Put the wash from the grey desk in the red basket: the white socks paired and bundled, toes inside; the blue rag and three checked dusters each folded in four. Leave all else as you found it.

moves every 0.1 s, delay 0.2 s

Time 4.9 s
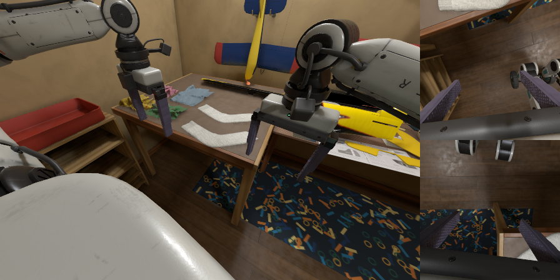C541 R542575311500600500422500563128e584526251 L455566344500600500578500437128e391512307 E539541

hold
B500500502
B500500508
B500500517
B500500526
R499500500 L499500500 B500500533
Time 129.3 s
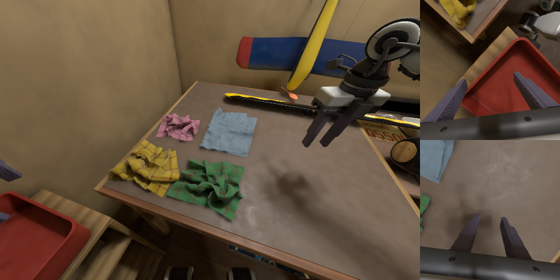C545 R579581323500600500600500504045e624527266 L393576283500600500552500415099e361537222 E500545

R464503482500487499500 L541503521501514500500
R462503481500486499500 L544504522501515500491
R461504481500485500500 L545504521502515500500
R461505481499485500500 L544504518502515500492
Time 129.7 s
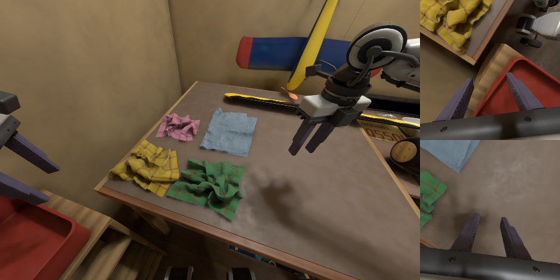C545 R562582315502600501597498525042e621527271 L413578293499600502532502405062e363533241 E500545

R463505480499485500500e484495516 L541504514501514499500e513492538
R466506480500485500496 L538506510501513499496
R468507479500485500500 L537509505501513499500
R467510478500484500500 L538512502501513499495
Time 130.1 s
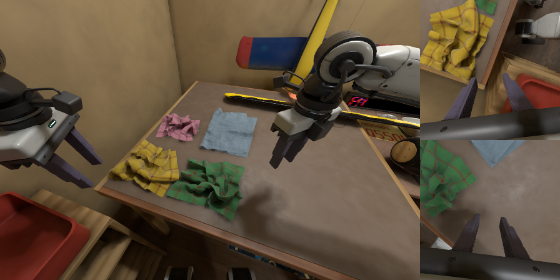C545 R545584306502600501588497547038e613525279 L431580300499600504511504401050e370530259 E500545

R467513478500483500500 L538516501501513500500
R467515477500483500500 L538519500501512500496
R468515477501483500500 L537521499501512499500
R469516477501483500497 L535521499500512499496e522503525
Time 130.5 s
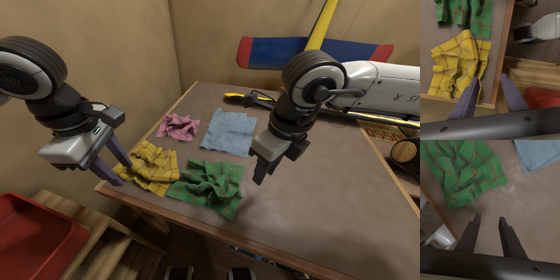C545 R531590296503600502574496568038e603526287 L448587300500600505491505401041e378531273 E500545

R472516478500484500500 L533521498500511499500
R475514481500485500496 L530519499501510499497
R479511484500488500500e476502511 L525516498501508499500
R483509487500491500500e481500508 L520512499501506499500
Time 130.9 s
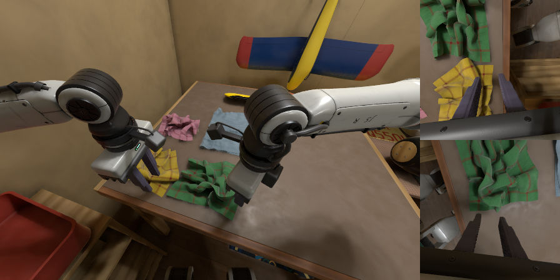C545 R518596287503600504555495584034e590528295 L463596299501600505474505404034e388534283 E500545

R490505493500495501500 L511507499500504500500
L503502500
hold
R500500500500500500500
